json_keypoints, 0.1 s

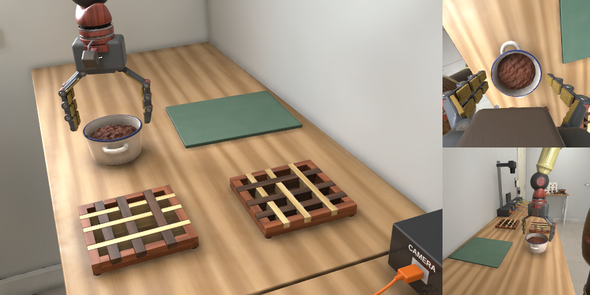R 465 -20 74, 0 0 -100, 87 -50 0, 132. Base. Camera 146 -952 524, 46 75 -47, 84 -55 -5
{"arm": {"points": [465.1, -19.9, 193.8, 399.2, 17.8, 73.8, 530.9, -57.9, 73.8]}, "base": [0.0, 0.0, 0.000]}

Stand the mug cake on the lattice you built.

{"arm": {"points": [465.6, -20.1, 181.7, 399.7, 17.6, 61.7, 531.5, -58.1, 61.8]}, "base": [0.2, 0.1, 0.000]}
